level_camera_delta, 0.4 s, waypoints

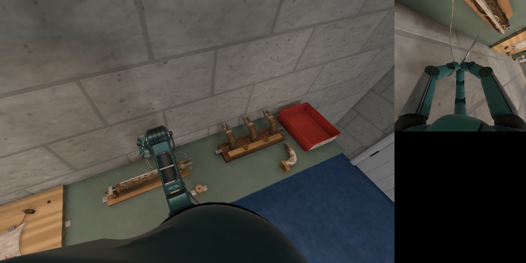R -236 668 397, -69 70 17, -66 -52 -55, 4, tips 0 -12 153, 8 4 153, -8 5 153. Base. Head 17 54. Camera 860, 0 81 59, 100 0 0

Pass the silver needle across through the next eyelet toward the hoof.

R472586499455498473496t500507497i498499500m502500499 B500500500
